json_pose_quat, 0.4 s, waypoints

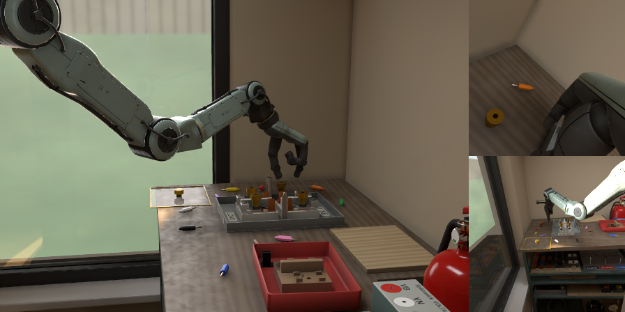R 734 381 82, 0 -1 -100, 100 7 0, 21, tips 19 28 148, 20 84 150, 8 53 89, -13 48 80. Base. Camera 219 -1144 500, 22 95 -22, 97 -23 0
{"arm": {"position": [0.734, 0.381, 0.082], "rotation": [0.005, 0.681, 0.732, -0.004], "gripper": 0.021, "thumb": [0.019, 0.028, 0.148], "index": [0.020, 0.084, 0.150], "middle": [0.008, 0.053, 0.089], "ring": [-0.013, 0.048, 0.080]}, "base": [0.000, 0.000, 0.000]}

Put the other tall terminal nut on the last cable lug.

{"arm": {"position": [0.740, 0.453, 0.067], "rotation": [0.003, 0.530, 0.848, 0.001], "index": [0.019, 0.084, 0.150]}}
